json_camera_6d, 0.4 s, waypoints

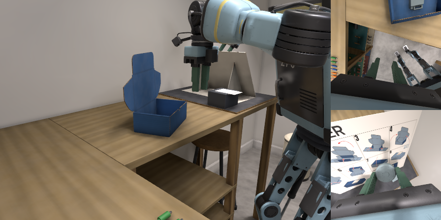R 353 -346 1510, -52 82 23, -47 -50 72, 52. L 106 -72 746, -1 96 29, 69 -20 70, 34. Base. Camera 359, 0 -96 -30
{"right": {"position": [0.353, -0.346, 1.510], "rotation": [-0.707, -0.271, -0.653, -0.474, -0.503, 0.722], "gripper": 0.052}, "left": {"position": [0.106, -0.072, 0.746], "rotation": [-0.726, -0.207, 0.656, 0.687, -0.200, 0.698], "gripper": 0.034}, "base": [0.000, 0.000, 0.000]}

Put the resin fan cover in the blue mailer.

{"right": {"position": [0.303, -0.401, 1.420], "rotation": [-0.654, -0.294, -0.697, -0.577, -0.402, 0.711], "gripper": 0.036}, "left": {"position": [0.107, -0.072, 0.746], "rotation": [-0.726, -0.207, 0.656, 0.687, -0.200, 0.698], "gripper": 0.034}, "base": [0.000, 0.000, 0.000]}
